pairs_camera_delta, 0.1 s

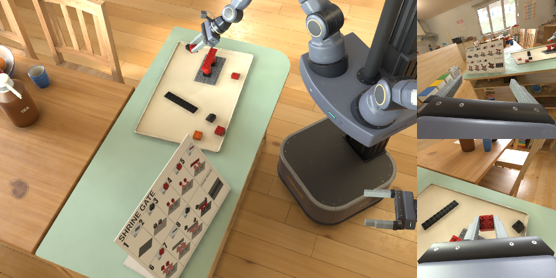R -61 -391 1927, -71 48 51, -15 -82 56, 31. L 464 198 1314, -96 -3 29, 25 -59 77, 110. Base. Camera 2220, -7 -55 -83

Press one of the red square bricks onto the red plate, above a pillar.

R: position x=+16 y=+14 z=-17 rotation rx=+0.7 ry=+5.0 rz=+7.5 grip=-31 | L: position x=+0 y=+0 z=+0 rotation rx=+0.0 ry=+0.0 rz=+0.1 | base forward=+0 left=+0 turn_left=+0.0
